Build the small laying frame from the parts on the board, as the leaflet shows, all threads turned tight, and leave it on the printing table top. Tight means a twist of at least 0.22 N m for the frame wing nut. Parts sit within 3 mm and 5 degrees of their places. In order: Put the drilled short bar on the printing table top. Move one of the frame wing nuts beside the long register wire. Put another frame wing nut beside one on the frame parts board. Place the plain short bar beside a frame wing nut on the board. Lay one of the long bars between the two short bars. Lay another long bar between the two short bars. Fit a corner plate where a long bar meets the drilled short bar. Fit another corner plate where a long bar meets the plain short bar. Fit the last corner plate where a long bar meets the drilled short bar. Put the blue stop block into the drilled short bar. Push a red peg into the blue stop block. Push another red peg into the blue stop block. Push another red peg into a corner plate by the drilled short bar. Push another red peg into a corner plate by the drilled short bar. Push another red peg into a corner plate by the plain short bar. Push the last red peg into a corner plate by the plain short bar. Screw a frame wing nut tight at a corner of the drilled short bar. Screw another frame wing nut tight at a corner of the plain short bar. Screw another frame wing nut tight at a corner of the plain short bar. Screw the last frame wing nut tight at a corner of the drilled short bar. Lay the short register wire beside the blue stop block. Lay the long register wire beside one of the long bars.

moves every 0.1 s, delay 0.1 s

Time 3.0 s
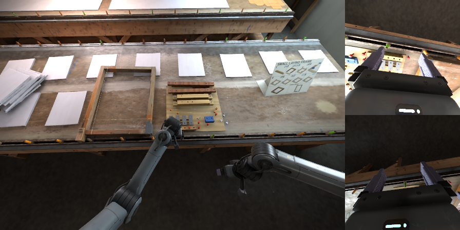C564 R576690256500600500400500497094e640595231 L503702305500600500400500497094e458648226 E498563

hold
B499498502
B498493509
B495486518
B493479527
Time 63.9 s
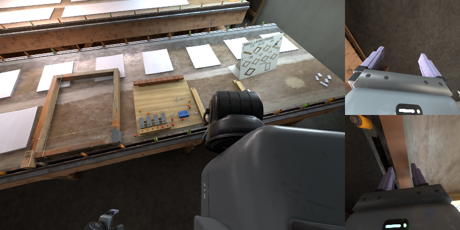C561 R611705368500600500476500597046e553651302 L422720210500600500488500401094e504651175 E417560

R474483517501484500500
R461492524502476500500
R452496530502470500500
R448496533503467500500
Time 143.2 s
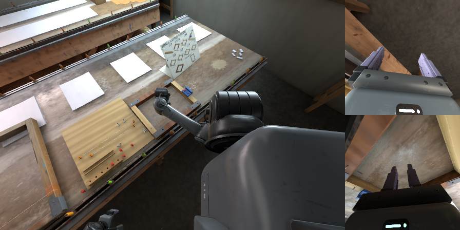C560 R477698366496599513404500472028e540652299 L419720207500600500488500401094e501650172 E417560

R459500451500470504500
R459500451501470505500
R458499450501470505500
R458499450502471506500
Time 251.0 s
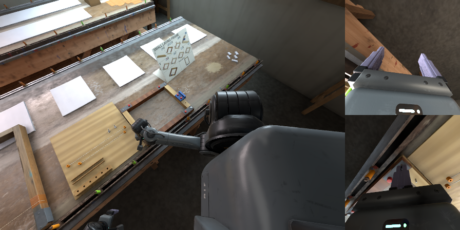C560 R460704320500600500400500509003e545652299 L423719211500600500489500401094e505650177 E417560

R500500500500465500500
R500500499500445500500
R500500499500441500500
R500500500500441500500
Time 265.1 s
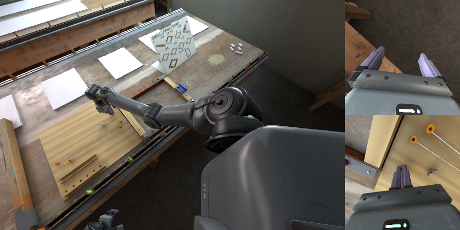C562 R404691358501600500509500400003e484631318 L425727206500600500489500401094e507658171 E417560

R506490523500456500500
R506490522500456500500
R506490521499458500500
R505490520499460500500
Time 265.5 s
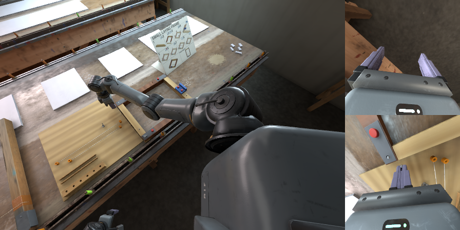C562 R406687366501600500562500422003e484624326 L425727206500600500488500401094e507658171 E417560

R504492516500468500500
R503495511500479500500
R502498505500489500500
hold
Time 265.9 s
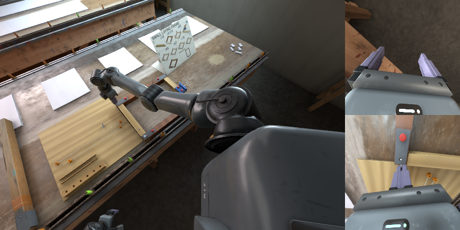C561 R408684372501600500586499448003e483619331 L425727206500600500488500401094e507658171 E417560

hold
hold
R503503505
R506505510
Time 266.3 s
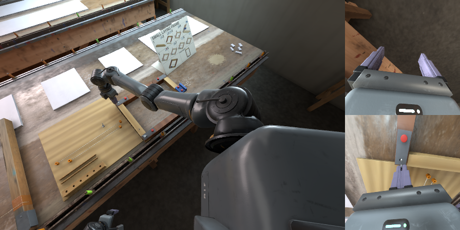C562 R408685372501600500586500449003e483619332 L425727206500600500488500401094e507658171 E417560

R506506510
R503506506
R501505502
R500505500
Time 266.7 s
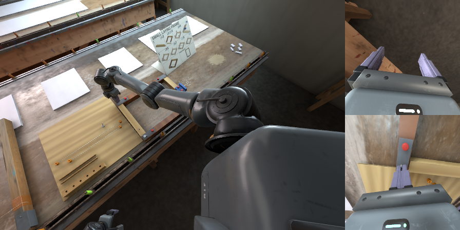C561 R410687375501600500586500448003e484618333 L425727206500600500489500401094e507658171 E417560

R500505500
R500503500500504501500
R500501500500525501500
R500501500500547500500
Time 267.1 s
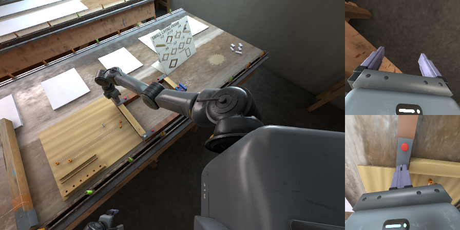C562 R410688375500600500570500428003e485620332 L425727206500600500488500401094e507658171 E417560

R500501500500557500500
R500501500500555500500
R500501500500534500500
R500501500500512501500
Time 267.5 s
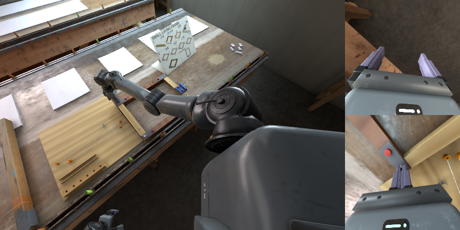C562 R410688375500600500514500401003e485625328 L425727206500600500488500401094e507658171 E417560

hold
hold
R500501500500525500500
R500501500500550500500
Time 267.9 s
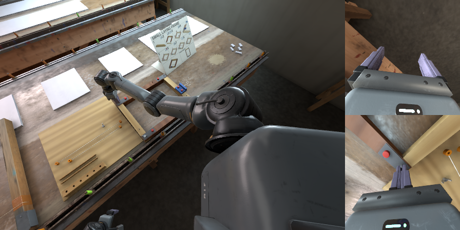C562 R410689375501600500498500400003e485625327 L425727206500600500489500401094e507658171 E417560

R500500500500558501500
R500500500500559501500
R500500500500559500500
R500500500500559500500
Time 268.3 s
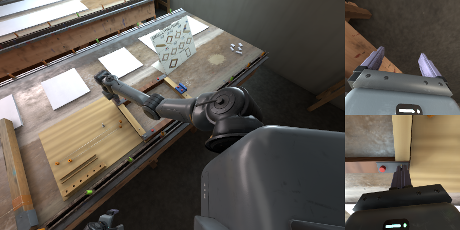C562 R410689375500600500414500448003e484626324 L425727206500600500488500401094e507658171 E417560

R500500500500558501500
R500500500500558500500
R500501500500558500500
R500501500500550500533
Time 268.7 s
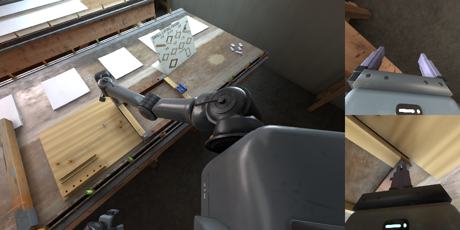C562 R410689375500600500403500523003e480622322 L425727206500600500488500401094e507658171 E417560

R500500500500509500500
R500500500500464500500
R501500500500444500500
R501501500500441500500
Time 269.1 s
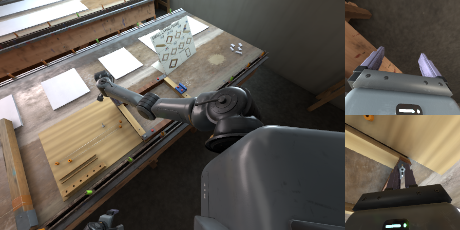C562 R410689375500600500400500494031e481624323 L425727206500600500489500401094e507658171 E417560

R500500500500441501500
R500500500500442501500
R500500501500442500500
R500500501500442500500
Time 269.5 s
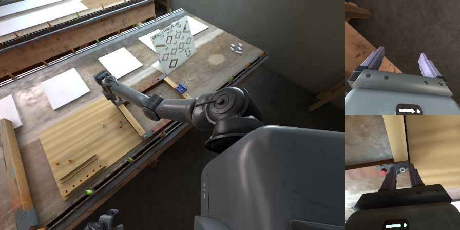C562 R410689375500600500443500418036e485627325 L425727206500600500489500401094e507658171 E417560

R499500500500442500500
R500500500500442500500
R500500500499442500500
R500500500499442500464
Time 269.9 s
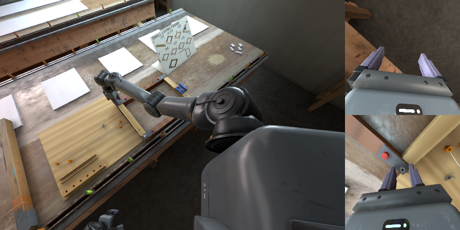C562 R410689375500600500528500404036e486624329 L425727206500600500488500401094e507658171 E417560

R499499500500442500500
R500499500500450500500
R500500500499491500500
R500500500500536500500
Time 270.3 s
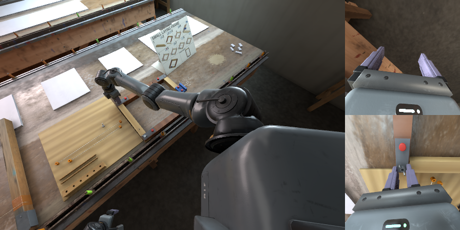C561 R410689375500600500576500435009e485620333 L425727206500600500488500401094e507658171 E417560

R500501499500556500500
R500500500500559500500
R500500500500560500500
R500500500500560500500
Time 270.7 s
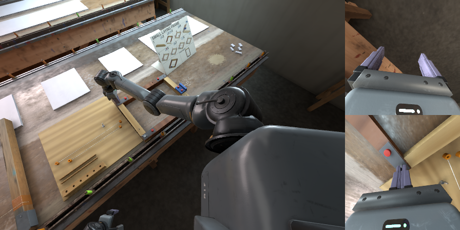C562 R410689375500600500499500400003e486625327 L425727206500600500488500401094e507658171 E417560

R500500500500560500500
R500500500500559500500
R500500500500558500500
R500500500500559500500
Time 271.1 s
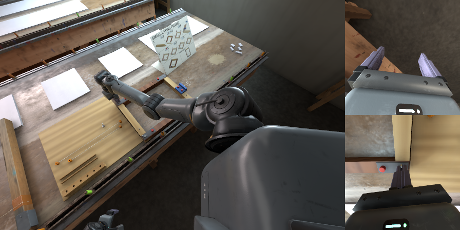C562 R410689375500600500415500448003e484626324 L425727206500600500488500401094e507658171 E417560

R500500500500559500500
R500500500500558500500
R500500500500558500500
R500500500500550500533
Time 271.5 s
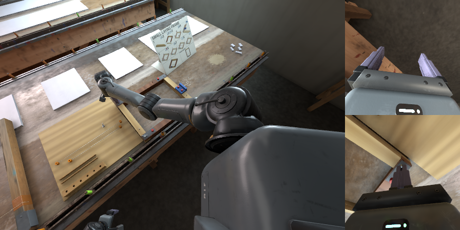C562 R410689375500600500406501533003e479622322 L425727206500600500488500401094e507658171 E417560

R500500500500509500500
R500500500500464500500
R501500500500444501500
R501501500500441501500
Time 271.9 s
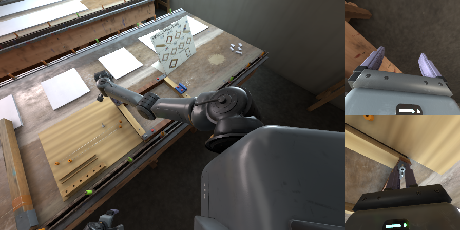C562 R410689375500600500400500494033e481624322 L425727206500600500489500401094e507658171 E417560

R500501500500441500500
R499500500500441500500
R500499501500442500500
R501500501500442500500
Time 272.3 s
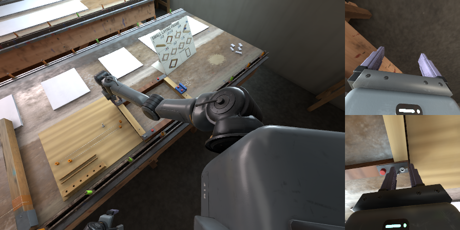C562 R410689375500600500442500418036e485627325 L425727206500600500488500401094e507658171 E417560

R500500500499442500500
R500500499499442500500
R499499500500442500500
R499500500500442500464
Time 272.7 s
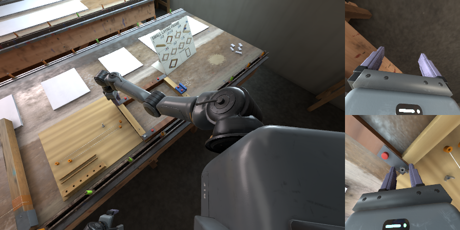C562 R410689375500600501539500408036e485624329 L425727206500600500488500401094e507658171 E417560

R500500500499442500500
R500500500499450500500
R500500500500492500500
R500500500500536500500
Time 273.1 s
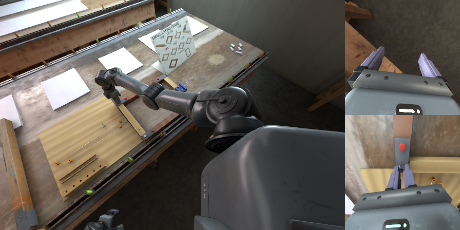C561 R410689375501600500576500435003e484619333 L425727206500600500488500401094e507658171 E417560

R500501499500556501500
R500501499500560500500
R500501499500560500500
R500501499500560501500
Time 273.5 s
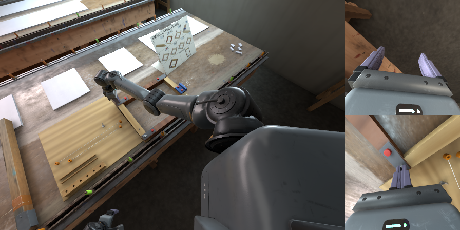C562 R410689375500600500500500400003e485625328 L425727206500600500488500401094e507658171 E417560

R500501499500560501500
R500501499499560500500
R500501499500560501500
R500501499500560501500
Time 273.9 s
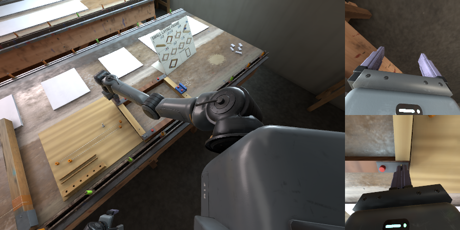C562 R410689375500600500422500438003e484626324 L425727206500600500488500401094e507658171 E417560

R500501499500560500500
R500501499500560500500
R500501499500560500500
R500501499500556500500
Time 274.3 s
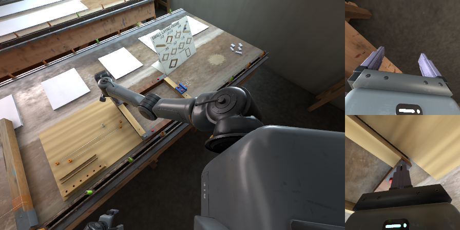C562 R410689375500600500402500522003e480622322 L425727206500600500489500401094e507658171 E417560

R501501499500535500500
R501501499500513500500
hold
hold
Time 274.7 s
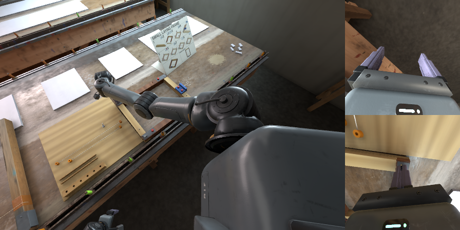C561 R410689375500600500414500551003e478620322 L425727206500600500488500401094e507658171 E417560

R500501499500476500533
R500501499500451500500
R501501500500442500500
R501501500500441500500
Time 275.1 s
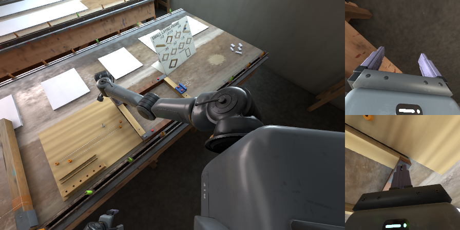C561 R410689375500600500400500496003e481624322 L425727206500600500489500401094e507658171 E417560

R501501500500440500500
R500500500500440500500
R500500501500441500500
R500499500500442500500
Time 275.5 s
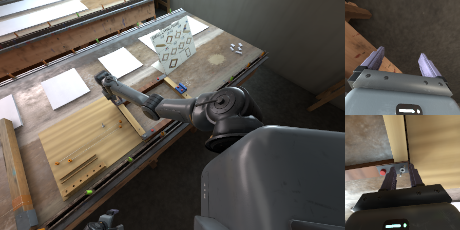C562 R410689375500600500442500418036e485626325 L425727206500600500488500401094e507658171 E417560

R500500500500442500500
R500500500500442500500
R500499500499442500500
R499499500499442500464
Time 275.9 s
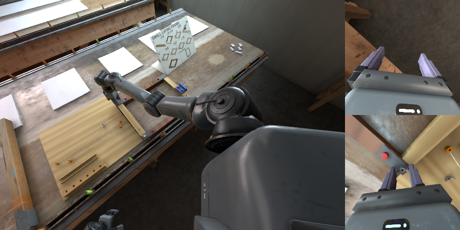C562 R410689375501600500528500404036e485624329 L425727206500600500488500401094e507658171 E417560

R499500500500442501500
R500500499500450500500
R501500500499491500500
R500500500499536500500
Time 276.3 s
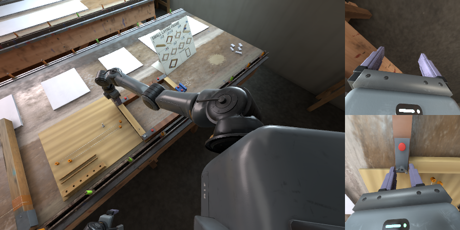C562 R410689375500600500576500435027e485620333 L425727206500600500489500401094e507658171 E417560

R500501500500556500500
R499501499501559500500
R499500500500560500500
R499500500500560500500
